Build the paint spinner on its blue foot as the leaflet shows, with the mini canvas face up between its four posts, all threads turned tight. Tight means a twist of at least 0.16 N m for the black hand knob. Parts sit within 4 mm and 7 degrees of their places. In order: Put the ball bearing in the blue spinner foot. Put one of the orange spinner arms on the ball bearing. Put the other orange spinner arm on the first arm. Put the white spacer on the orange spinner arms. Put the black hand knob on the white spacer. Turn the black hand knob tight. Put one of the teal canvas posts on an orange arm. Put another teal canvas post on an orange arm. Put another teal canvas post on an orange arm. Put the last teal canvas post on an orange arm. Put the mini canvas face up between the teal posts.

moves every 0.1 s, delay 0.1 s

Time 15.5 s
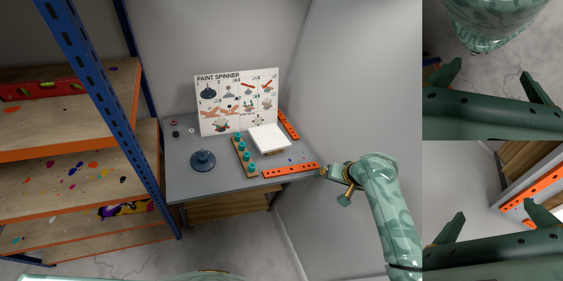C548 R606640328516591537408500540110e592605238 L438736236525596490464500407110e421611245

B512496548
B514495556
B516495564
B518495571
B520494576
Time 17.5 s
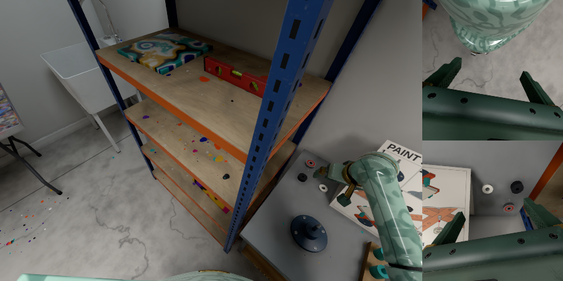C548 R606640328516591537408500540110e592605237 L438736236525596490464500407110e421611245

hold
hold
hold
hold
hold
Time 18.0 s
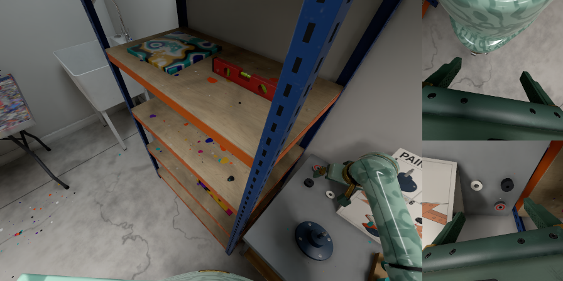C548 R606640329516591537408500540110e592605237 L438736236525596490464500407110e421611245

hold
R504506511500500500489
R508513522500500500471
R512520534
R514525540500500500479
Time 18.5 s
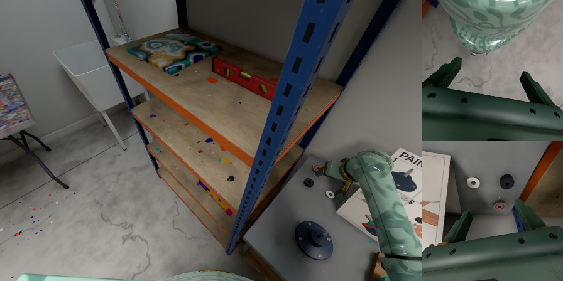C548 R608643335516592537408500540081e592604241 L438736236525596490464500407110e421611245

R515527542
R514528539
R510526528
R506523517
R503513507
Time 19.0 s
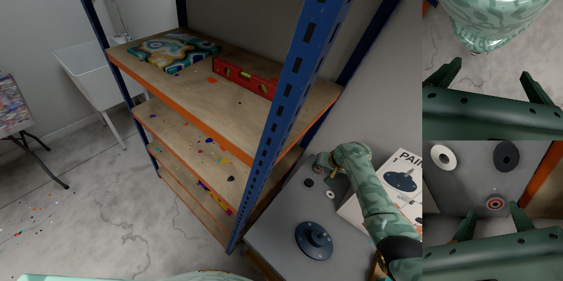C548 R614658353516592536408500540060e591598261 L438736236525596490464500407110e421611245

R501504502
hold
hold
R500494503
R501489506
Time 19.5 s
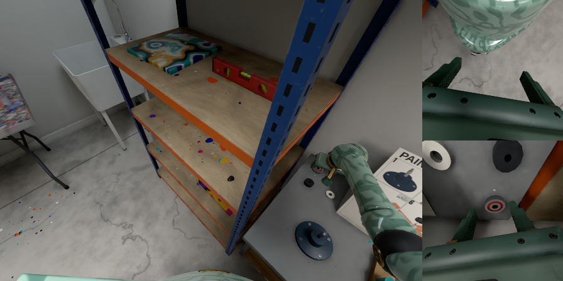C548 R615660354516591537408500540060e590597264 L438736236525596490464500407110e421611245

R501493507
R500501505
hold
hold
hold
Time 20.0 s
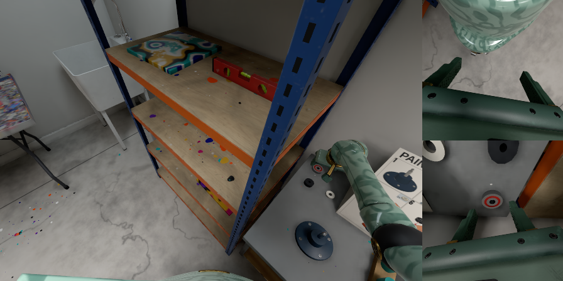C548 R615658357516591537408500540060e590596266 L438736236525596490464500407110e421611245

R502508503
R503517507
R503520508500499500500
R502517506
R502509503
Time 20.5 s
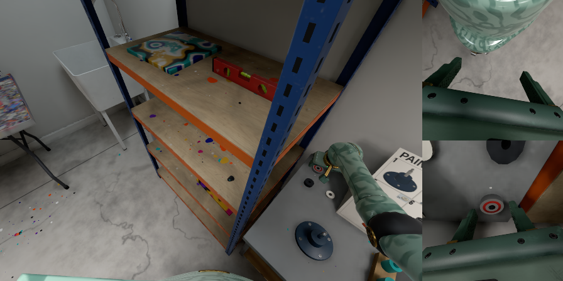C548 R616665359516592537408500539060e589593271 L438736236525596490464500407110e421611245

hold
hold
R500500500
hold
hold
R500499500500500500460
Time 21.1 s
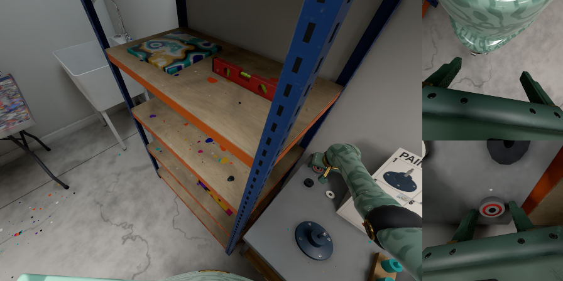C548 R616666360516591537408500539060e588591274 L438736236525596490464500407110e421611245

R500499500500500500460
R500500500500500500460
R500499500500500500490
R499498498500500500490
R496489491500500500490
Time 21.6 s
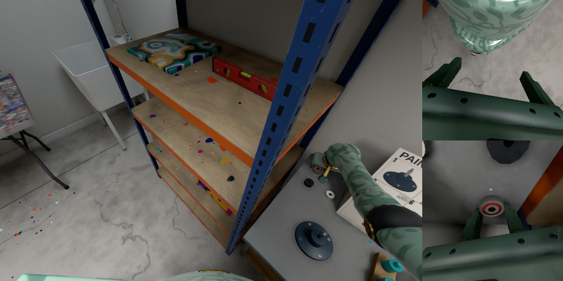C548 R616666360516591537408500539040e588591274 L438736236525596490464500407110e421611245

R492480480500500500490
R487476466
R482477455
R479480449
R478482448500501500500
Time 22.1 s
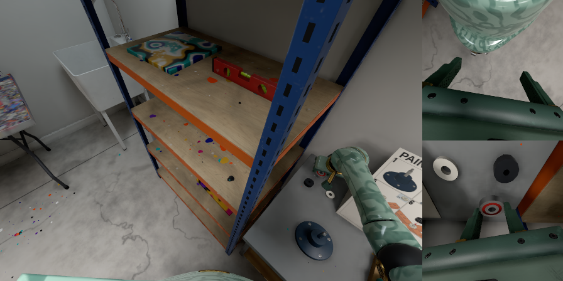C548 R611657347516591537408500539040e591601255 L438736236525596490464500407110e421611245

R478483448
R478483448
R479483448
R478483448
R478483448e495497451
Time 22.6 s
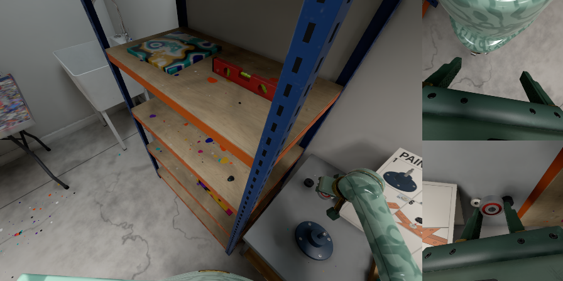C548 R601649323516591538408500540040e589607227 L438736236525596490464500407110e421611245

R478483448
R478484449
R479487451
R483496461
R489505473
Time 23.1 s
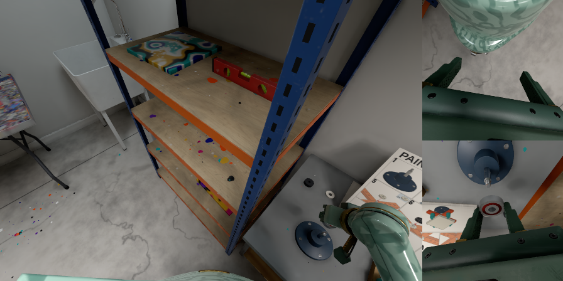C548 R588640294516591538408500540040e585604202 L438736236525596490464500407110e421611245

R494506486
hold
hold
hold
R500500505
R500499510
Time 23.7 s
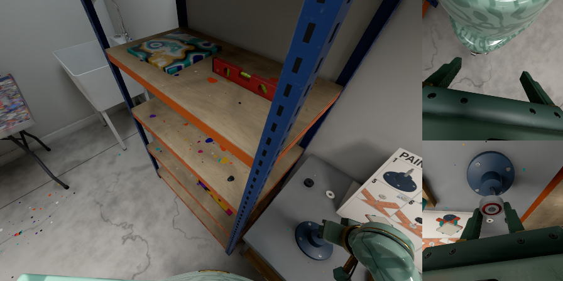C548 R585642287516591537408500540040e583601194 L438736236525596490464500407110e421611245

R500499508
R500501503
R500509499
R500518499
R500523499
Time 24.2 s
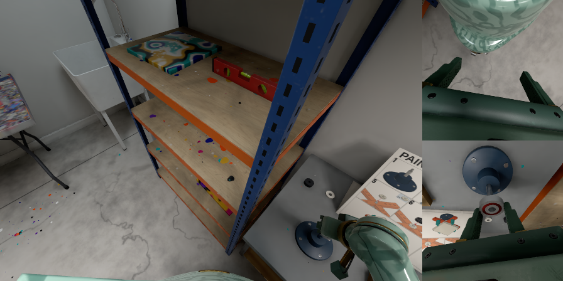C548 R585643290516591537408500540040e583603197 L438736236525596490464500407110e421611245

R500523500
R499522500
R499519499
R499512499
hold
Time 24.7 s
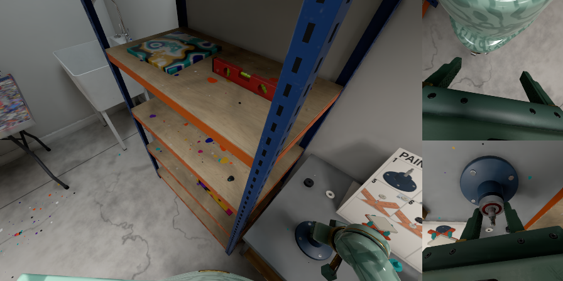C548 R585655290516591537408500540040e582602196 L438736236525596490464500407110e421611245

hold
hold
R500502500500500500520
hold
hold
hold
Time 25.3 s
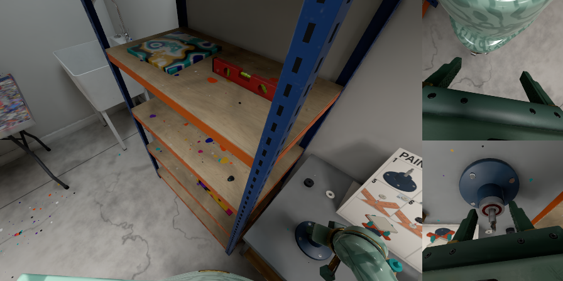C548 R585656290516591537408500540060e583602196 L438736236525596490464500407110e421611245

R500492500
R500478500
R503465498
R510457494e510495497
R522462487499501500497
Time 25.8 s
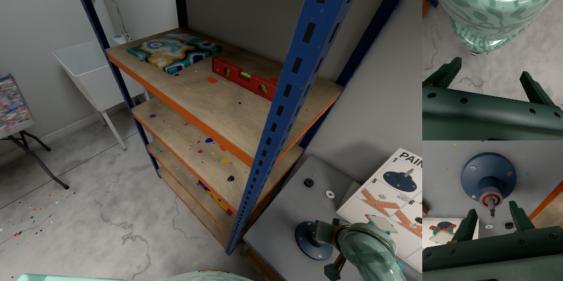C548 R586649289516591538408500540060e583602196 L438736236525596490464500407110e421611245

R536475478497504500500
R546488472496506501500
R549495470496506501500
R549499469497505500500
R549500469497505500500
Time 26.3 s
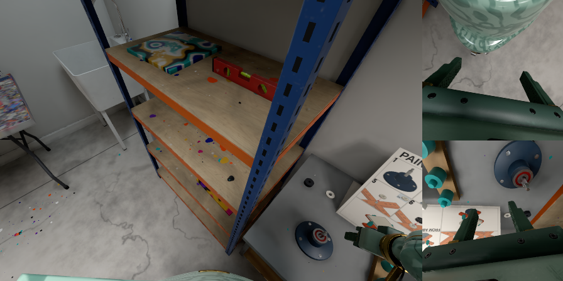C548 R604637278517593533411500546057e592593188 L438736236525596490464500407110e420611245

R549500469497505500496
R549499470497505500500
R549499470497505500500
R549499469497506500500e505487492
R548500469497506500497
